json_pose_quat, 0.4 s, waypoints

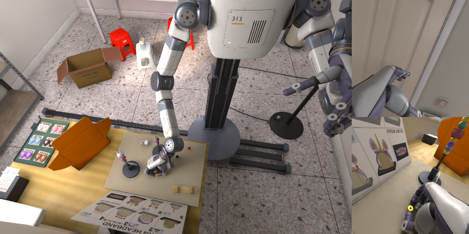R 536 -370 4, 37 4 -93, 11 -99 0, 11, tips 18 28 106, 17 65 108, 6 44 74, -10 40 66, -22 39 60. L 570 42 678, 42 -78 -46, -91 -34 -25, 96, tips 15 12 123, 21 -106 124, 4 -106 125, -13 -107 122, -28 -104 102. Base. Camera 833 -199 1032, -54 -8 -84, -7 100 -5
{"right": {"position": [0.536, -0.370, 0.004], "rotation": [0.011, -0.980, -0.052, -0.191], "gripper": 0.011, "thumb": [0.018, 0.028, 0.106], "index": [0.017, 0.065, 0.108], "middle": [0.006, 0.044, 0.074], "ring": [-0.010, 0.040, 0.066], "little": [-0.022, 0.039, 0.060]}, "left": {"position": [0.570, 0.042, 0.678], "rotation": [0.201, 0.665, -0.538, 0.477], "gripper": 0.096, "thumb": [0.015, 0.012, 0.123], "index": [0.021, -0.106, 0.124], "middle": [0.004, -0.106, 0.125], "ring": [-0.013, -0.107, 0.122], "little": [-0.028, -0.104, 0.102]}, "base": [0.000, 0.000, 0.000]}

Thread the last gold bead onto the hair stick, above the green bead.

{"right": {"position": [0.535, -0.370, 0.003], "rotation": [0.012, -0.980, -0.052, -0.190], "gripper": 0.004, "thumb": [0.018, 0.033, 0.106], "index": [0.018, 0.059, 0.108], "little": [-0.021, 0.039, 0.060]}, "left": {"position": [0.571, 0.042, 0.678]}, "base": [0.000, -0.001, 0.000]}
